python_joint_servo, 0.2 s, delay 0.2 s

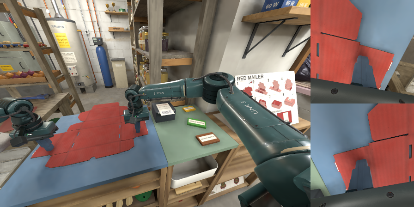R joints 100 21 -106 83 -79 78 -117, 511 -78 15, 0 1 -100, 7 100 1, 0. L joints 97 48 -102 81 -85 83 -151, 538 303 15, 2 0 -100, 7 100 0, 0. Torso joints 255. Base. Camera 113 -30 406, 81 -29 -51, -34 -94 0
right.servo_j([1.750, 0.370, -1.858, 1.447, -1.371, 1.364, -2.036])
right.gripper.move(0.000)
left.servo_j([1.690, 0.835, -1.778, 1.413, -1.483, 1.451, -2.642])
left.gripper.move(0.000)
torso.move(0.255)
base.move(0.000, 0.000, 0.000)

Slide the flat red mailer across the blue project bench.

right.servo_j([1.788, 0.547, -1.882, 1.761, -1.414, 1.339, -1.902])
left.servo_j([1.713, 0.931, -1.797, 1.719, -1.504, 1.441, -2.433])
